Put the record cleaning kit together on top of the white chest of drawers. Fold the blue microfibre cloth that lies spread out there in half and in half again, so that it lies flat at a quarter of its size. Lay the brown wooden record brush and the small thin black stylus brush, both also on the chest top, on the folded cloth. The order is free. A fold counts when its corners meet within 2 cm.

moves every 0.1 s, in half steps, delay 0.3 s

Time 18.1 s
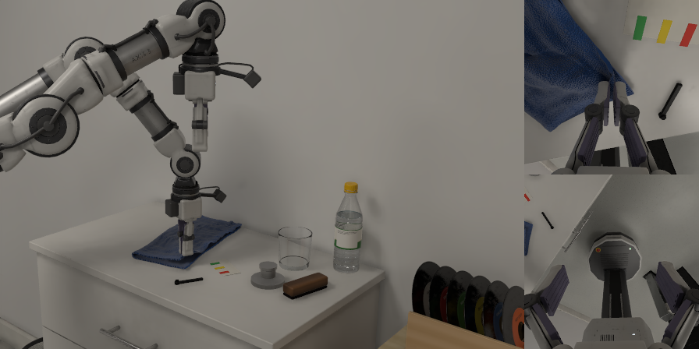C516 R473575545500600500508500400096e414560511 L456660629499600500553500415004e402548623

hold
L496498490
L496498482500500500528
L501498473
L507494473
L506480483501502499500
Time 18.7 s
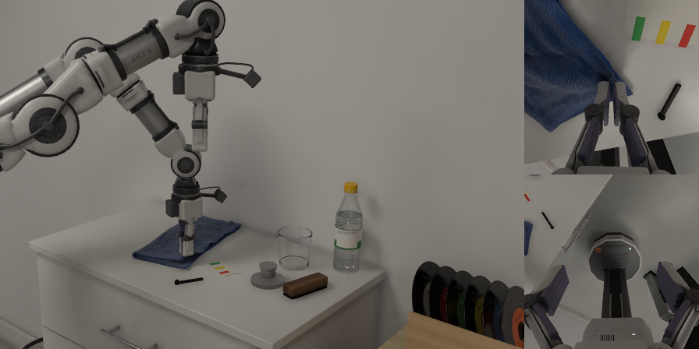C516 R473575545500600500508500400096e414560511 L456661629499600500553500415004e402548623

L497466494500504500500
L487470501500514500500
L482482504500526500500
L476496507500534500500
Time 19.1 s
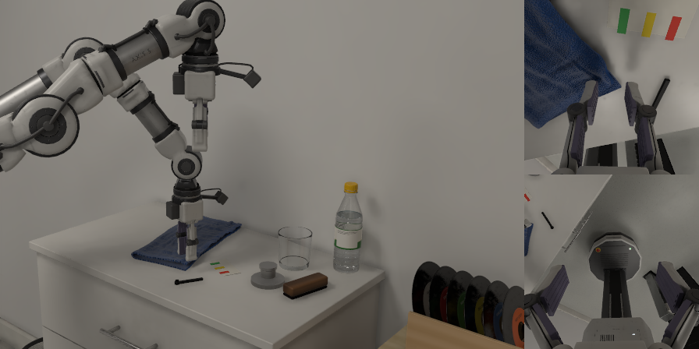C516 R473575545500600500508500400096e414560511 L457659624499600500553500415032e403547619

L475498509500536500500
L475500509500538500500
L475498509500538500503
L472498509500538500500
